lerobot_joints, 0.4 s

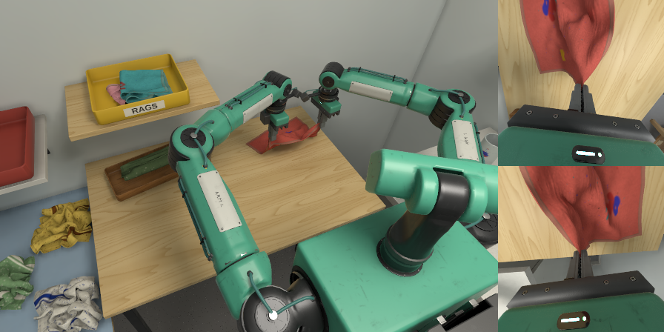R joints 98 41 -96 83 95 -90 -54, 679 -267 104, 0 0 -100, 100 10 0, 3. L joints 104 6 -100 71 106 -87 -24, 651 -46 140, 0 0 -100, -100 -6 0, 2. Torso joints 613. Base. Camera -93 360 921, 62 -26 -74, -39 -92 1
{"right_j1.pos": 97.9, "right_j2.pos": 40.8, "right_j3.pos": -96.1, "right_j4.pos": 82.9, "right_j5.pos": 95.5, "right_j6.pos": -89.8, "right_j7.pos": -53.8, "right_grip.pos": 3, "left_j1.pos": 104.3, "left_j2.pos": 6.3, "left_j3.pos": -100.5, "left_j4.pos": 70.7, "left_j5.pos": 106.2, "left_j6.pos": -86.6, "left_j7.pos": -24.1, "left_grip.pos": 2, "t1.pos": 612.8, "forward.pos": 0.0, "left.pos": 0.0, "turn_left.pos": 0.0}

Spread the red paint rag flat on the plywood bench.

{"right_j1.pos": 101.3, "right_j2.pos": 40.5, "right_j3.pos": -93.7, "right_j4.pos": 85.2, "right_j5.pos": 97.9, "right_j6.pos": -94.2, "right_j7.pos": -48.9, "right_grip.pos": 4, "left_j1.pos": 107.2, "left_j2.pos": 9.3, "left_j3.pos": -99.0, "left_j4.pos": 72.7, "left_j5.pos": 107.8, "left_j6.pos": -89.4, "left_j7.pos": -26.9, "left_grip.pos": 0, "t1.pos": 615.1, "forward.pos": -0.1, "left.pos": -0.2, "turn_left.pos": 0.0}
